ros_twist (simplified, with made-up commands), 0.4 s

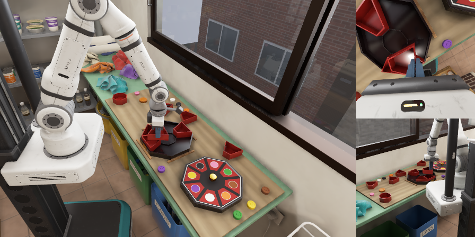R 426 63 932, 0 1 -100, -8 -100 -1, 2. Base. Camera 397 -691 1601, 12 79 -61, 99 -10 6

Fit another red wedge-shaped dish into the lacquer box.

twist: {linear: {x: 0.022, y: -0.083, z: -0.027}, angular: {x: 0.00, y: 0.00, z: -0.44}}
gripper: {position: 0.000}
cmd_vel: {linear: {x: 0.000, y: 0.000}, angular: {z: 0.000}}
